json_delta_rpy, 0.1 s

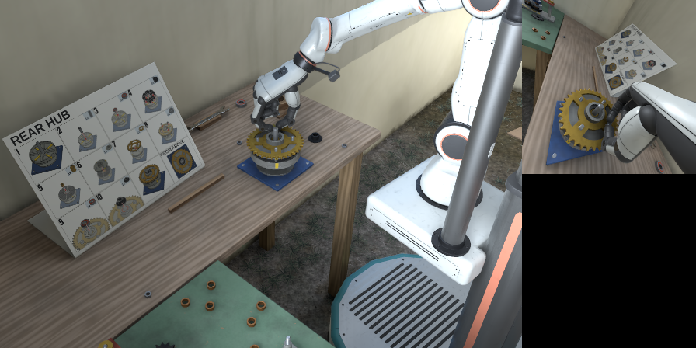R 467 264 93, 1 5 -100, 41 91 5, 0, tips 21 51 155, 26 80 157, 9 63 91, -14 60 81, -31 58 74. Base. Camera -482 1052 957, 61 -47 -64, -62 -78 -1

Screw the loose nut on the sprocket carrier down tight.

{"arm": {"position": {"x": 0.1, "y": -0.4, "z": 0.0}, "rotation": {"roll": 0.0, "pitch": -0.2, "yaw": -3.2}, "thumb": {"thumb_x": 0.3, "thumb_y": 1.3, "thumb_z": -1.2}}}
